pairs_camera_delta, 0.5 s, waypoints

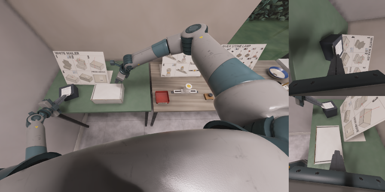R -222 -115 767, -52 31 79, 20 -86 47, 0. L -652 4 786, -1 -57 82, -18 -80 -57, 0. Base. Camera 785, 0 -48 -88

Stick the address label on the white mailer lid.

R: position x=+0 y=+0 z=+0 | L: position x=+14 y=-19 z=-53 rotation rx=+3.0 ry=+0.1 rz=+0.1 grip=-1 | base forward=+0 left=+0 turn_left=+0.0
